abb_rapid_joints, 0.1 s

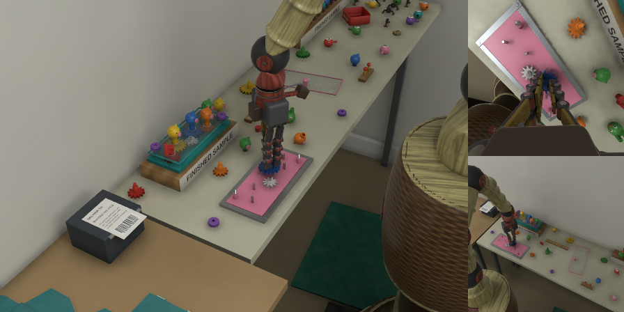R joints 2 7 39 107 3 27 -45, 491 14 59, -1 0 -100, 65 -76 0, 12. Torso joints 208. Base. Camera 247 1080 931, 23 -75 -62, -96 -28 -2
MoveAbsJ [1.5,6.9,39.0,106.6,2.8,27.1,-44.5], vmax, fine, tool0;
g_MoveTo 11.7;
Set_torso [207.7];
Set_base [0.0,0.0,0.0];

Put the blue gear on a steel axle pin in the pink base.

MoveAbsJ [1.4,6.9,39.1,106.6,2.4,26.9,-44.0], vmax, fine, tool0;
g_MoveTo 7.2;
